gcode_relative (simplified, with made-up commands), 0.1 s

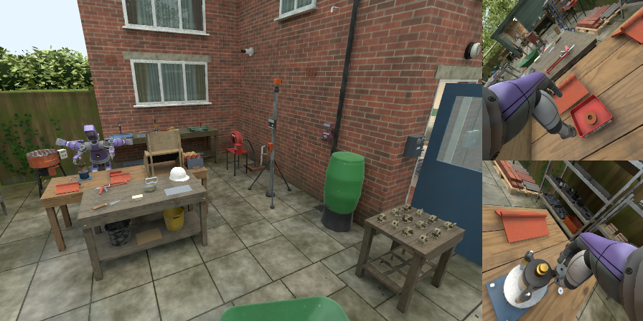R 492 -176 977, 0 -1 -100, 55 -84 0, 26, tips 13 26 124, 24 67 125, 7 67 125, -10 41 62. L 495 232 1003, 3 9 -100, -100 -1 -3, 49, tips 15 -3 124, 15 -90 125, 6 -44 74, -10 -40 66. Base. Camera 4045 544 2097, -85 40 -34, 42 91 1

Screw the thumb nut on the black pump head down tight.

T1 G91 G1 X0.0 Y0.0 Z0.0 A0.0 B-0.1 C12.0 S28.0
T1 M100 (index) 0.0 1.0 0.1
T1 M100 (middle) -0.1 1.3 0.1
T1 M100 (ring) 0.0 0.0 2.2
